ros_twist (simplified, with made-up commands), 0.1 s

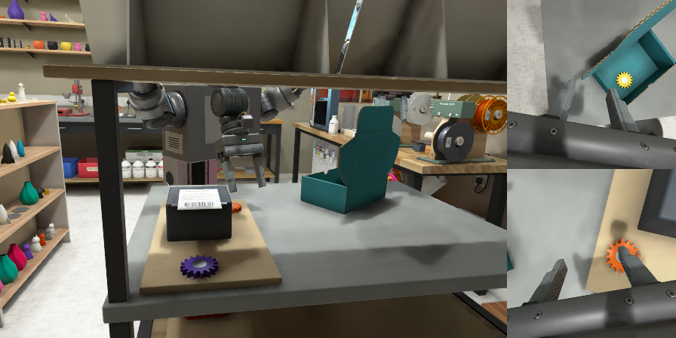R 531 -273 68, 41 -6 -91, -14 -99 0, 75. L 677 167 227, 32 -38 -87, -77 -63 -1, 45. Base. Camera 1087 -806 289, -69 69 -23, 70 71 3

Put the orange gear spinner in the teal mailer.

right_twist: {linear: {x: -0.027, y: -0.130, z: -0.059}, angular: {x: 0.02, y: -0.04, z: -0.20}}
right_gripper: {position: 0.075}
left_twist: {linear: {x: 0.000, y: -0.003, z: 0.001}, angular: {x: 0.00, y: 0.00, z: 0.00}}
left_gripper: {position: 0.045}
cmd_vel: {linear: {x: 0.000, y: 0.000}, angular: {z: 0.00}}
